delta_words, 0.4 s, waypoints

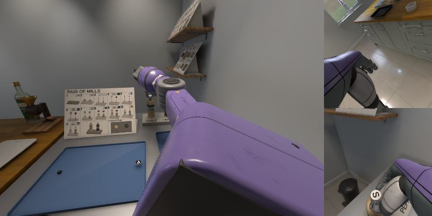R -82 250 795, -28 85 45, 87 3 49, 15, tips 14 27 124, 15 69 125, 7 45 63, -10 43 56. L -376 218 -499, 0 100 0, 96 0 -29, 96, tips 15 12 123, 21 -106 124, 4 -106 125, -13 -107 122. Base. Head -73 24. Camera 1354, 0 40 92, 100 0 0

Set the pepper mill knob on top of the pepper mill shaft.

R right 13 up 23 near 20 tipaway 0 open 7t501494500i500503500m499499510r500498509 L right 0 B500500500
